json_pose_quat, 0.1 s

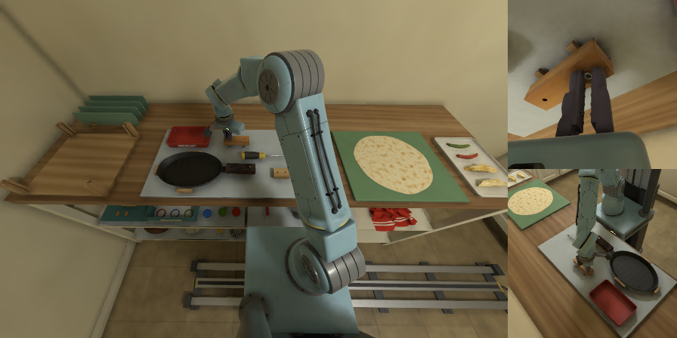R 535 304 60, 0 1 -100, 44 90 0, 8. Camera 11 185 590, 55 1 -83, 1 -100 0
{"arm": {"position": [0.535, 0.304, 0.060], "rotation": [0.001, -0.225, -0.974, -0.003], "gripper": 0.008}}

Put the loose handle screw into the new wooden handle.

{"arm": {"position": [0.535, 0.304, 0.059], "gripper": 0.023}}
